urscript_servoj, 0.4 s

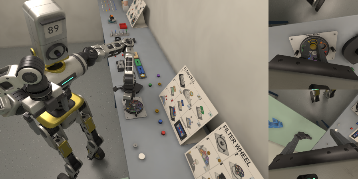R joints 159 46 -119 98 -43 109 -132, 327 -236 1313, 0 0 -100, 0 100 0, 110. L joints 60 79 -82 134 71 -78 81, 289 285 906, 0 0 -100, -41 91 0, 24. Torso joints 462. Base. Camera 769 -427 1833, -38 62 -68, 84 55 3
servoj([2.7746, 0.8111, -2.0762, 1.7171, -0.7424, 1.8963, -2.3071]) # right
rq_move(0) # right
servoj([1.0494, 1.3705, -1.4396, 2.3305, 1.2346, -1.3685, 1.4146]) # left
rq_move(200) # left
set_torso([0.462])
set_base([0.000, 0.000, 0.0000])

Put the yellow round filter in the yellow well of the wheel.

servoj([1.0209, 1.3586, -1.4565, 2.3091, 1.1988, -1.3390, 1.4146]) # left
rq_move(255) # left
